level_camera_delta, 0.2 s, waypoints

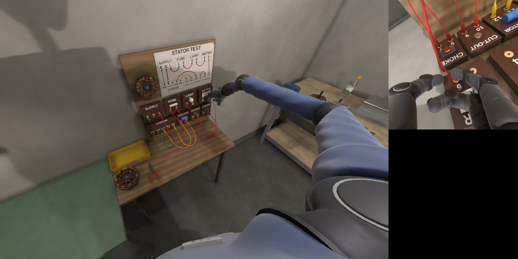R 130 646 969, -35 71 62, -93 -36 -11, 0, tips 0 -32 170, 15 4 173, -15 -25 120. Base. Head -20 45. Camera 930, 0 72 70, 100 0 0

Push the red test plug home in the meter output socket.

R499478483499499501501t500500499i500501504m500500500 B500500500 E503500
